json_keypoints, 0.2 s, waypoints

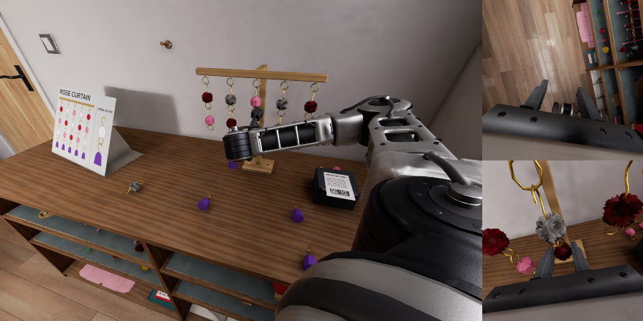R 438 -498 946, 41 -80 -44, -89 -45 -1, 31. L 377 241 931, 34 0 -94, 1 -100 0, 56. Base. Head -47 34. Camera 100 -65 1249, 56 -61 -56, -74 -68 0
{"right": {"points": [389.5, -401.9, 998.6, 461.2, -486.6, 946.2, 415.4, -509.4, 945.4]}, "left": {"points": [335.4, 240.7, 1043.3, 376.9, 202.9, 930.7, 376.4, 278.7, 930.5]}, "base": [0.0, 0.0, 0.000], "head": [-0.828, 0.598]}

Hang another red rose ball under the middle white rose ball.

{"right": {"points": [388.2, -398.3, 992.1, 458.6, -483.7, 939.6, 415.4, -505.2, 939.0]}, "left": {"points": [335.3, 240.7, 1043.3, 376.9, 202.9, 930.7, 376.4, 278.6, 930.6]}}
